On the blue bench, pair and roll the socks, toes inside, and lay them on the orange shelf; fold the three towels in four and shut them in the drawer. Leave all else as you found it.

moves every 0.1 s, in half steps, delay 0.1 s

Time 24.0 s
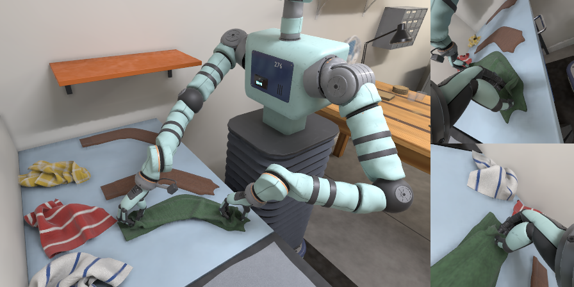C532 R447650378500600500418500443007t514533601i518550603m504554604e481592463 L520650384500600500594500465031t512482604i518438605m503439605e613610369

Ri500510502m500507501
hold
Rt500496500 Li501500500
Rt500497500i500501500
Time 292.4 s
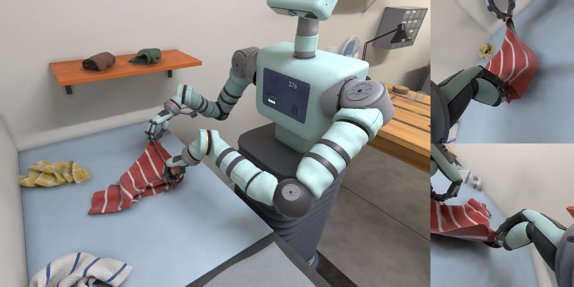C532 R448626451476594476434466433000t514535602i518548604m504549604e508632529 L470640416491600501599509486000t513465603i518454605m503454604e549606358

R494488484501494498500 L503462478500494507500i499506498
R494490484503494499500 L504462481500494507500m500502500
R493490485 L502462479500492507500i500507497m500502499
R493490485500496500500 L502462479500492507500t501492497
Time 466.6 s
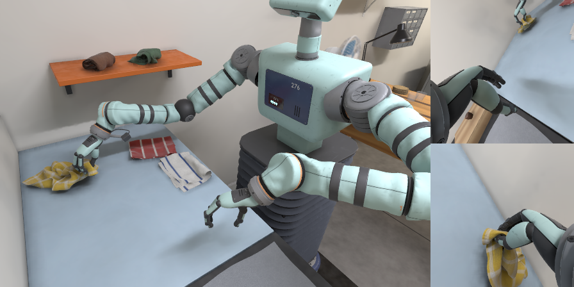C532 R403633414483598491440483422000t514536602i518548604m503547604e474613485 L509621354483598499598517508050t512492604i518429606m503429605e604568322

R544462472491502499500
R545462470492502497500
R545462470492502497500
R544464472491502499500
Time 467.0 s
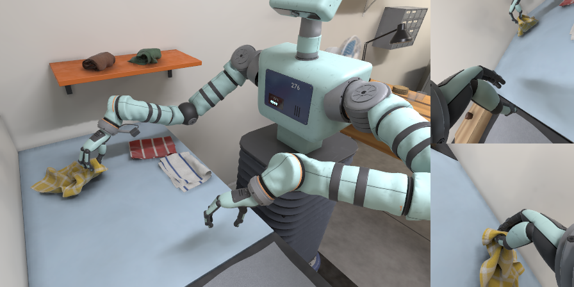C532 R412624407484598485438479424000t514536602i518548604m503547604e477615483 L509621354483598499598517508050t512492604i518429606m503429605e604568322

R543462473491504499500
R540456477493504500500
R535452481496504502500
R533450484498504503500
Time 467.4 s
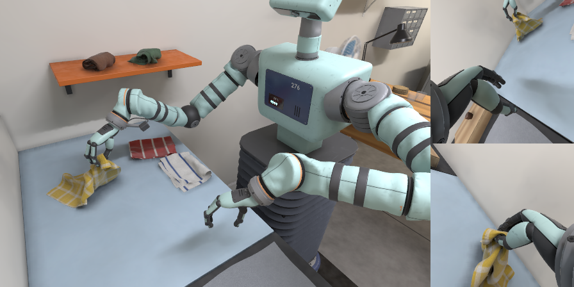C532 R421614401483597481436475428000t514536602i518548604m503547604e478616479 L509621354483598499598517508050t512492604i518429606m503429605e604568322

R532448481498504503500
R532448481496506502500e507492466
R533450484496506502500
R533450484497506505500
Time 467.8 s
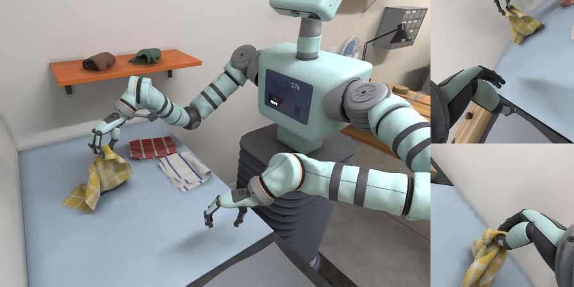C532 R428602397480596479433471431000t514536602i518548604m503547604e479614472 L509621354483598499598517508050t512492604i518429606m503429605e604568322

R531450483497504505500
R531450483496504502500
R533450484496506502500e493476471
R533450484498506503500e485470480
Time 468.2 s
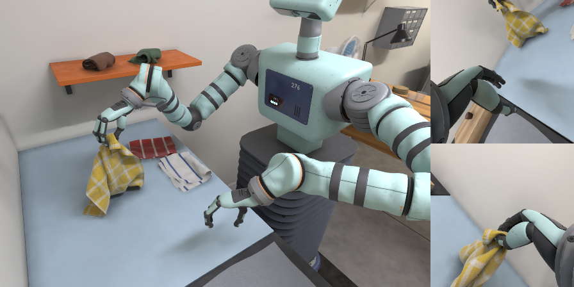C532 R435591393477595477431468435000t514536602i518548604m503547604e480610465 L509621354483598499598517508050t512492604i518429606m503429605e604568322

R533448484498504503500e488468475
R527446489499504502500e486462478
R522446493500506500500e484458477
R518446495500506500500e492462470
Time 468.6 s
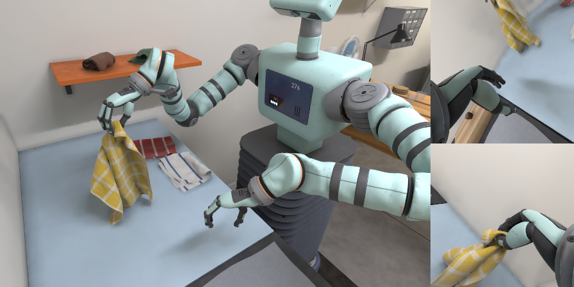C532 R441578390474594478429466438000t514536602i518548604m503547604e476602460 L509621354483598499598517508050t512492604i518429606m503429605e604568322

R518446495500506500500e492460473
R518444495500506500500e488454479
R519444496500506500500e493454475
R519446496500506500500e490452479
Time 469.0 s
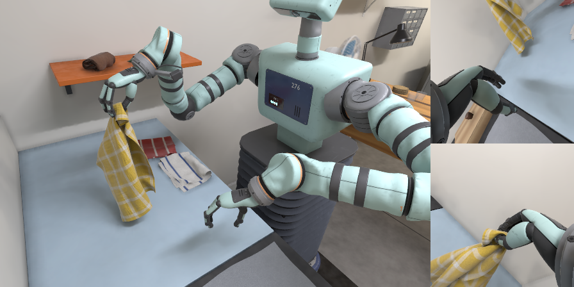C532 R444566388474594479426466441000t514536602i518548604m503547604e475593454 L509621354483598499598517508050t512492604i518429606m503429605e604568322

R519446496500506500500e492450480
R518446498500506500500e497452476
R519444496499506502500e496448481
R518446495499506502500e499448480
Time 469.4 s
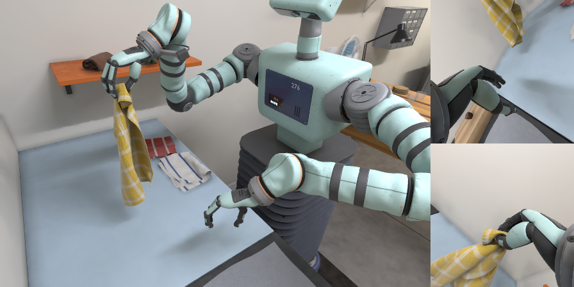C532 R448554387472594480424466445000t514536602i518548604m503547604e474582450 L509621354483598499598517508050t512492604i518429606m503429605e604568322

R517448497500506500500e502452482
R512470501e500468490
hold
R501502503
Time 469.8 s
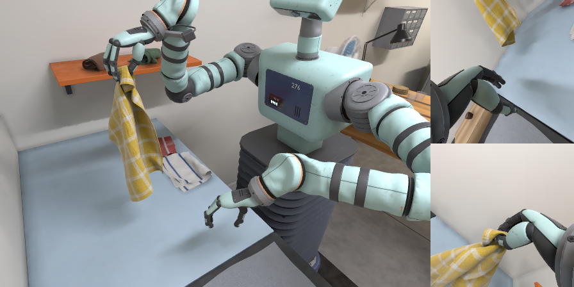C532 R451546386472594481422466447000t514536602i518548604m503547604e474575447 L509621354483598499598517508050t512492604i518429606m503429605e604568322

hold
hold
E500496
E500478
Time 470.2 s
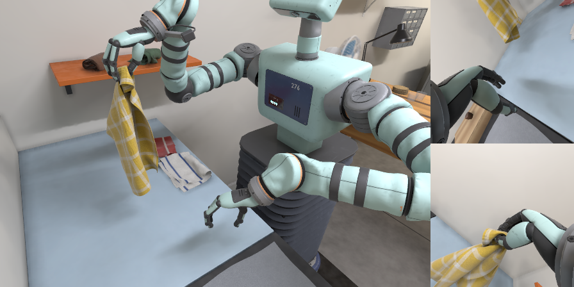C532 R451546386472594481422466447000t514536602i518548604m503547604e474575447 L509621354483598499598517508050t512492604i518429606m503429605e604568322

E500455
E500441
E500448
hold
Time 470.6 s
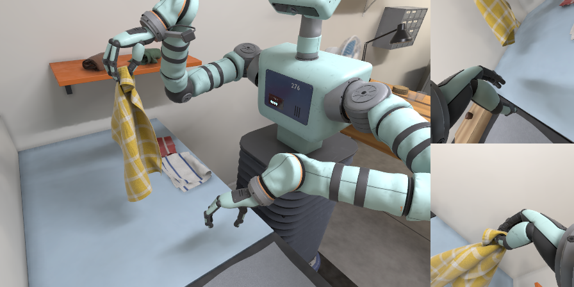C532 R451546386472594481422466447000t514536602i518548604m503547604e474575447 L509621354483598499598517508050t512492604i518429606m503429605e604568322

hold
hold
hold
hold
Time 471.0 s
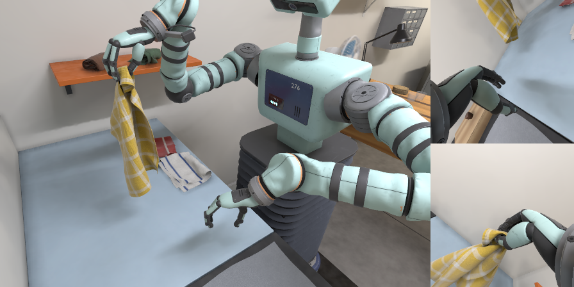C532 R451546386472594481422466447000t514536602i518548604m503547604e474575447 L509621354483598499598517508050t512492604i518429606m503429605e604568322

hold
hold
hold
hold
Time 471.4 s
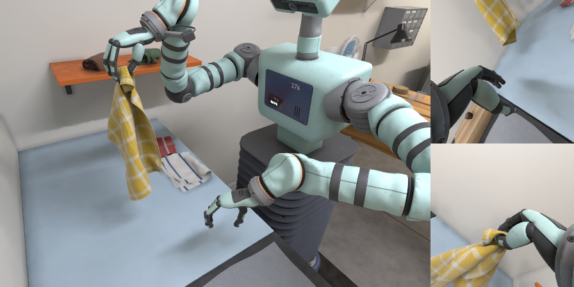C532 R451546386472594481422466447000t514536602i518548604m503547604e474575447 L509621354483598499598517508050t512492604i518429606m503429605e604568322

hold
hold
hold
hold
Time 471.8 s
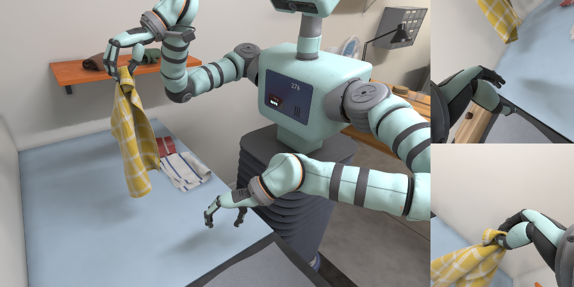C532 R451546386472594481422466447000t514536602i518548604m503547604e474575447 L509621354483598499598517508050t512492604i518429606m503429605e604568322

hold
hold
hold
hold
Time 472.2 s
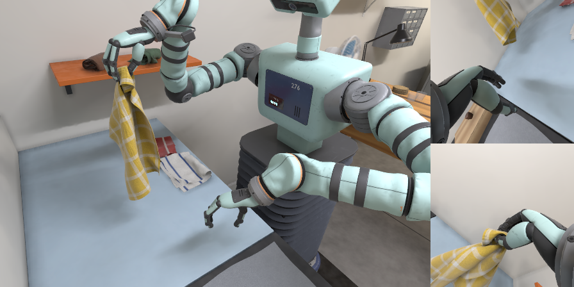C532 R451546386472594481422466447000t514536602i518548604m503547604e474575447 L509621354483598499598517508050t512492604i518429606m503429605e604568322

hold
hold
hold
hold
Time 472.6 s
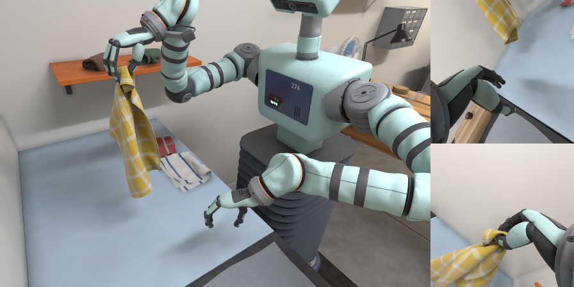C532 R451546386472594481422466447000t514536602i518548604m503547604e474575447 L509621354483598499598517508050t512492604i518429606m503429605e604568322

hold
hold
hold
hold
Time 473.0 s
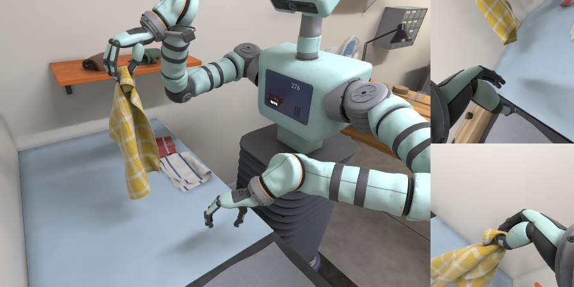C532 R451546386472594481422466447000t514536602i518548604m503547604e474575447 L509621354483598499598517508050t512492604i518429606m503429605e604568322

hold
hold
hold
hold
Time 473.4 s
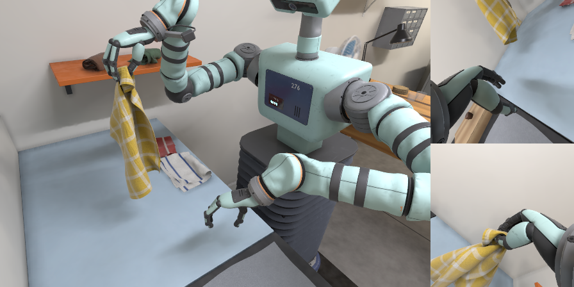C532 R451546386472594481422466447000t514536602i518548604m503547604e474575447 L509621354483598499598517508050t512492604i518429606m503429605e604568322

hold
hold
hold
hold
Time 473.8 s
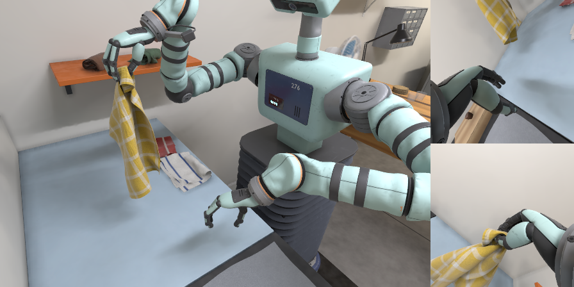C532 R451546386472594481422466447000t514536602i518548604m503547604e474575447 L509621354483598499598517508050t512492604i518429606m503429605e604568322

hold
hold
L501500503502500501500t501499500i500501500m500501500
L492494509512494501500
L481488514522488503500i500499500
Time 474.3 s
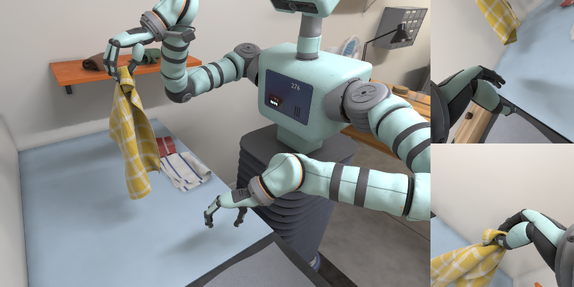C532 R451546386472594481422466447000t514536602i518548604m503547604e474575447 L509621354482598501598518509049t512492604i518430606m503430605e604568322

L476484517528486505500i500501500
L476484517528484505500i500500499
L479486517528484505500t500495500i500503500m500502500
L479486517528486505500t500499500i500501500
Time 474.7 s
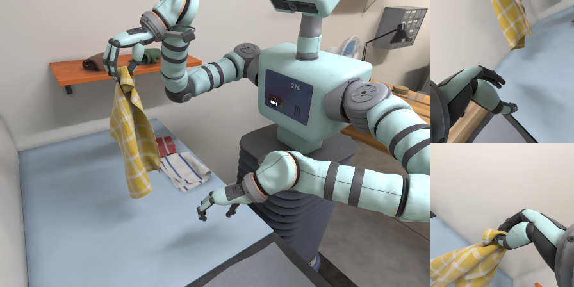C532 R450546386472594481422466447000t514536602i518548604m503547604e474575447 L503617358478596519596517524048t513491604i518430605m503430605e601570322

L478484519528486505500t500496500i500503500e486504500
L478486519528486505500t500499500i500501500
L478486519527486506500t500501500
L479486517525486505500t500501500m500501500
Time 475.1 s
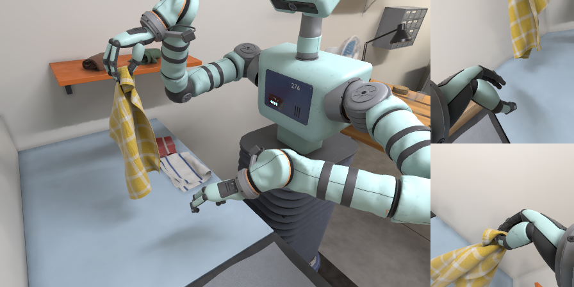C532 R451546386472594481422466447000t514536602i518548604m503547604e474575447 L498613362472589537592513537043t513488605i518433605m503432605e598572322

L479486517528486505500
L478486519528484505500t500499500
L478486519528484505500i500501500m500501500
L478488519528486505500
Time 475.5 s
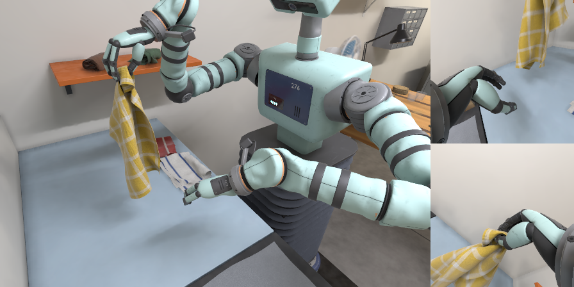C532 R451546386472594481422466447000t514536602i518548604m503547604e474575447 L493610366464578551586507550043t513489605i518432605m503433605e595576323

L479488520528486505500t500496500i500503500m500502500
L479486520528486505500t499500500i500501500m500501500
L478488519525486505500t500496500i500503500m500502500
L479490517525484505500t500501500i500501500m500501500
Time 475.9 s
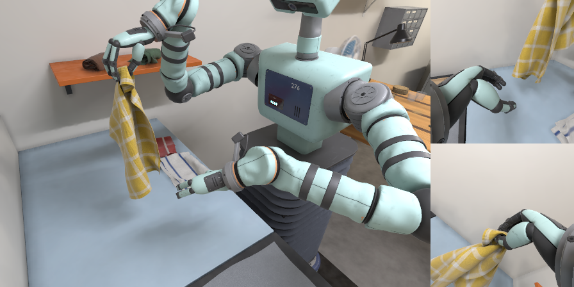C532 R451546386472594481422466447000t514536602i518548604m503547604e474575447 L487606370455564563580497560040t513487605i518434605m503434605e592582325

L478498519526484508500i500499500
L478506519525486510500i500499500
L478510519522486510500m500499500
L478512519522486510500
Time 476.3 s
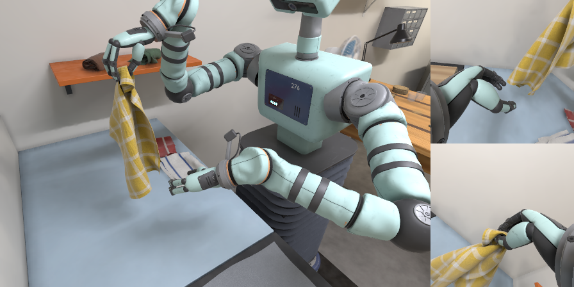C532 R451546386472594481422466447000t514536602i518548604m503547604e474575447 L481605374445548568573489567040t513487605i518434605m503435605e589594328

L476512520522484510500
L476510520522484510500
L478512521524486511500
L480512518522486510500
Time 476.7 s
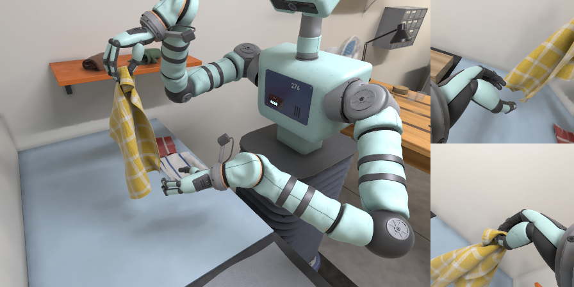C532 R450546386472594481422466447000t514536602i518548604m503547604e474575447 L476607378434531568566482573040t513487605i518434605m503434605e586608337

L488506511513490506500
Le495504507
hold
hold
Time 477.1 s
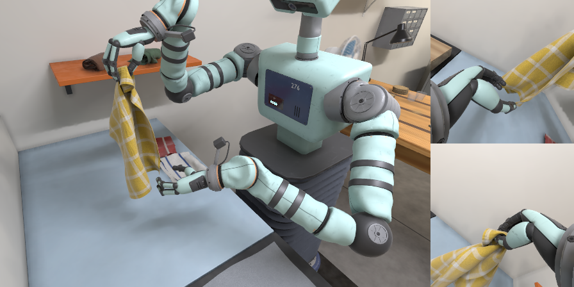C532 R450546386472594481422466447000t514536602i518548604m503547604e474575447 L473608380429523567563479575040t513487605i518434605m503434605e585612340

hold
hold
L501502503
L501502506
hold
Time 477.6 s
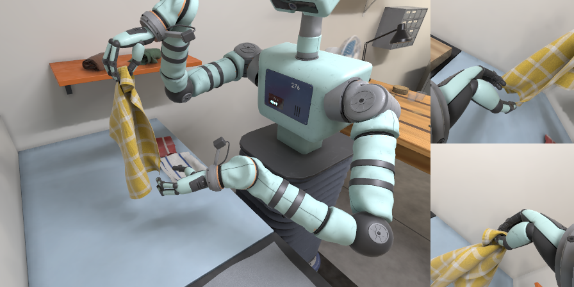C532 R450546386472594481422466447000t514536602i518548604m503547604e474575447 L473608380429523567563479575040t513487605i518434605m503434605e585612340

hold
hold
L495502511495504504500
L488504521492508509500
L486504524492508509500
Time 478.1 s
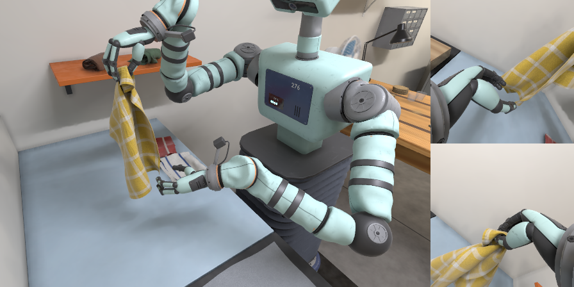C532 R451546386472594481422466447000t514536602i518548604m503547604e474575447 L472608381430524568565482574040t513487605i518434605m503434605e583613341

L487504523492508509500
L487504523492508509500
L486504524492506509500
L485504521
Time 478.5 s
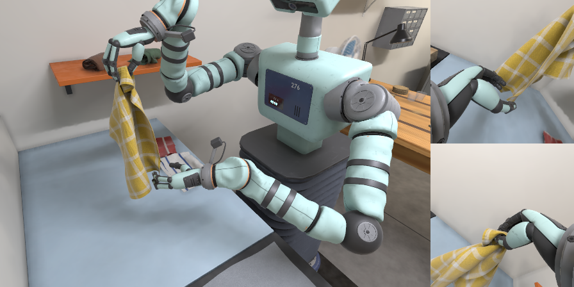C532 R450546386472594481422466447000t514536602i518548604m503547604e474575447 L469609386433523570570491571040t513487605i518434605m503434605e580614344

L485506521
L484508520
L484506520
L485508519
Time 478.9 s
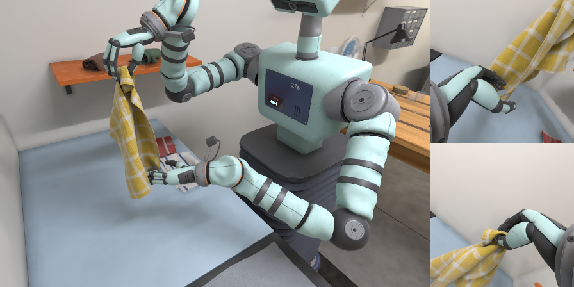C532 R450546386472594481422466447000t514536602i518548604m503547604e474575447 L465610391433523570571493570040t513487605i518434605m503434605e576617348

L488508518
L494504513
L499502504498500499500
hold
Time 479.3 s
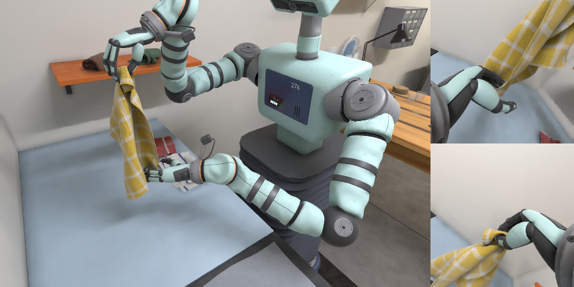C532 R450546386472594481422466447000t514536602i518548604m503547604e474575447 L462611394433524570571493570040t513487605i518434605m503434605e574618350

Lt500497500i500503500m500503500
Lt500496500m500502500
Lt500498500i500502500m500502500
Lt500497500i500502500m500501500
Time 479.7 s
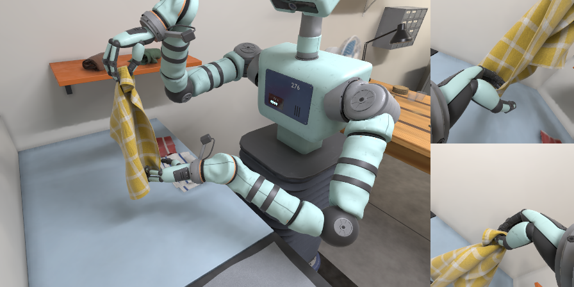C532 R450546386472594481422466447000t514536602i518548604m503547604e474575447 L463611394433524570571493570036t513485605i518437605m503436605e574617350

Lt500493499i500505499m500503499
Lt500499500i500501500m500501500
Lt500496500i500503500m500502500
Lt500501500i500500501
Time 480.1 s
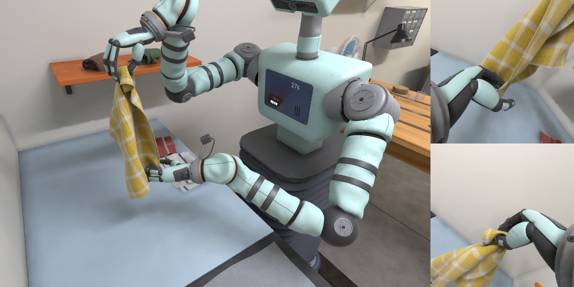C532 R450546386472594481422466447000t514536602i518548604m503547604e474575447 L463611394433524570571493570030t513481604i518440605m503438605e574617350

Lt500498500i500502500
Lt500493499i500504499m500503500
Lt500498500i500503500m500504500
Lt500498500i500503500m500501500
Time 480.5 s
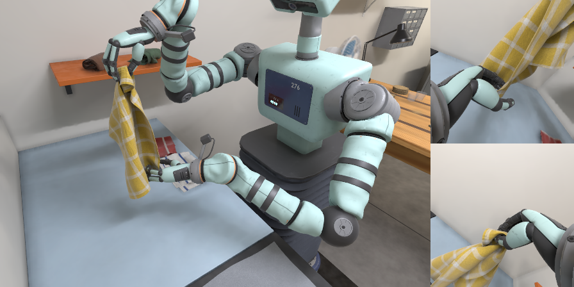C532 R450546386472594481422466447000t514536602i518548604m503547604e474575447 L463611394433524570571493570022t513477604i518443605m503441605e574617350

Li500501500m500502500
Lt500501500m500501500
Lt500496499i500503499m500502499
Lt500499500i500501500m500502500
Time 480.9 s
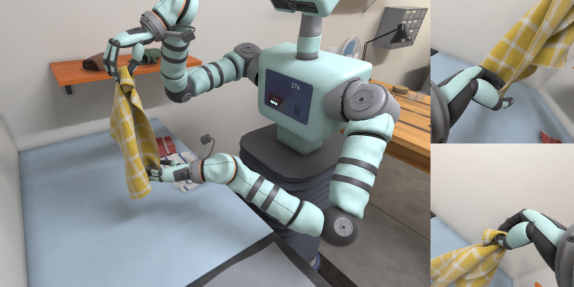C532 R450546386472594481422466447000t514536602i518548604m503547604e474575447 L463611394433524570571493570019t513476604i518445605m504443605e574617350

Lm500501500
Lt500496499i500502500m500501500
Lt500500501i500501500m500502500
Lt500499500m500501500
Lt500496499i500503499m500502499
Lt500498500i500502500m500504500
Lt500498500i500500501m500501500
Lt500496499i500501500m500501500
